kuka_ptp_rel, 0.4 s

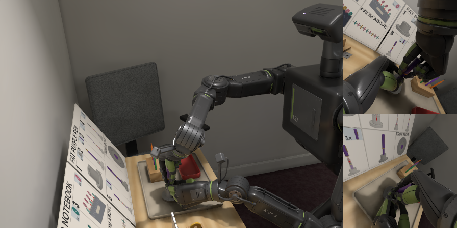R joints 95 -7 -101 55 -108 107 -51, 563 -8 75, 1 1 -100, 33 -94 0, 4, tips 15 37 125, 24 53 126, 6 58 126, -10 40 60, -21 40 54. L joints 19 12 -28 106 18 -38 82, 555 -7 57, 34 -90 -27, -94 -35 -1, 0, tips 15 -41 122, 15 -61 125, 7 -45 63, -10 -43 56, -22 -42 51. Torso joints 299. Base. Camera 721 919 723, -17 -90 -41, -97 22 -7

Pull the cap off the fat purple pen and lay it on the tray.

R: GRIP(0.0)
R: SET_thumb({thumb_x 1.5, thumb_y 8.7, thumb_z -3.8})
R: SET_index({index_x -0.5, index_y -3.9, index_z -1.8})
R: SET_middle({middle_x -0.2, middle_y -5.1, middle_z -2.8})
R: SET_ring({ring_x 0.1, ring_y 1.7, ring_z -2.5})
R: SET_little({little_x -0.7, little_y 2.0, little_z -3.8})
L: GRIP(0.5)
